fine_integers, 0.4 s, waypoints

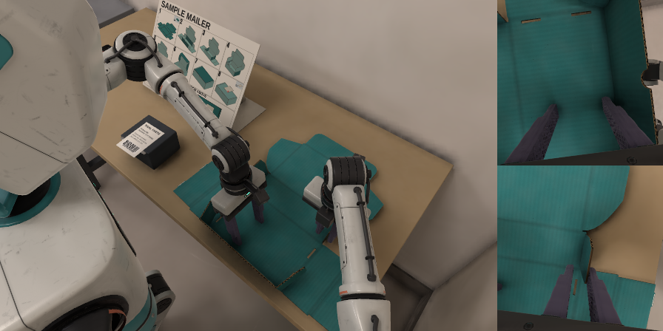R 523 -183 57, 10 3 -99, 16 -99 -1, 22. L 398 -42 17, 3 -17 -98, -99 -16 0, 72. Base. Camera 144 -365 790, 39 49 -78, 78 -62 0
52282,-18260,5733,-31086,-2496,-1576,2218,39811,-4245,1661,22998,-19595,2051,7217,0,0,0

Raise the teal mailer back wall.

53750,-17946,6350,-31227,-2487,-618,2217,39740,-4194,601,22825,-19750,2077,7224,7,-7,-6
